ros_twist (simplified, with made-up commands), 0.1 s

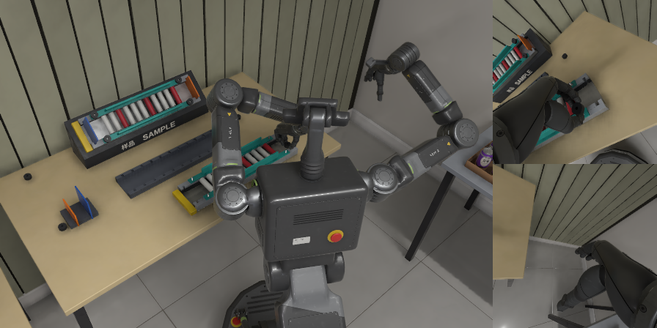R 474 -368 267, 0 0 -100, 100 0 0, 96, tips 15 -12 123, 21 106 124, 4 106 125, -13 107 122, -28 104 102. L 425 -54 78, 0 0 -100, -88 -47 0, 19, tips 17 -31 124, 24 -65 126, 7 -64 125, -10 -43 56, -22 -42 51. Base. Camera -791 372 1260, 69 -15 -71, -19 -98 3

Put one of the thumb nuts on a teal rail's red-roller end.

right_twist: {linear: {x: 0.000, y: 0.000, z: 0.000}, angular: {x: 0.00, y: 0.00, z: 0.00}}
right_gripper: {position: 0.096}
right_thumb: {thumb_x: 0.000, thumb_y: 0.000, thumb_z: 0.000}
right_index: {index_x: 0.000, index_y: 0.000, index_z: 0.000}
right_middle: {middle_x: 0.000, middle_y: 0.000, middle_z: 0.000}
right_ring: {ring_x: 0.000, ring_y: 0.000, ring_z: 0.000}
right_little: {little_x: 0.000, little_y: 0.000, little_z: 0.000}
left_twist: {linear: {x: -0.007, y: 0.013, z: -0.016}, angular: {x: 0.00, y: 0.00, z: 0.00}}
left_gripper: {position: 0.004}
left_thumb: {thumb_x: 0.000, thumb_y: 0.000, thumb_z: 0.000}
left_index: {index_x: 0.000, index_y: 0.000, index_z: 0.000}
left_middle: {middle_x: 0.000, middle_y: 0.000, middle_z: 0.000}
left_ring: {ring_x: 0.000, ring_y: 0.000, ring_z: 0.000}
left_little: {little_x: 0.000, little_y: 0.000, little_z: 0.000}
cmd_vel: {linear: {x: 0.000, y: 0.000}, angular: {z: 0.00}}
